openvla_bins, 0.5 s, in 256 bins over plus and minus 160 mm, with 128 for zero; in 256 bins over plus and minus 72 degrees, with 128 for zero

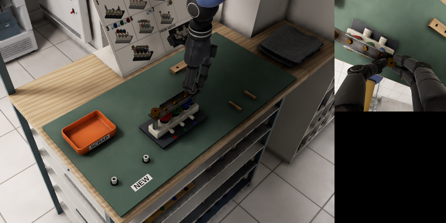R 81 -80 993, -1 66 75, 39 -69 61, 11, tips 0 -18 176, 15 16 178, -15 16 177. Base. Camera 785, 4 -69 -72

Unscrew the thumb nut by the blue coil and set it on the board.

130 128 128 130 72 68 0 128 117 133 128 135 131 128 136 132 128 128 128
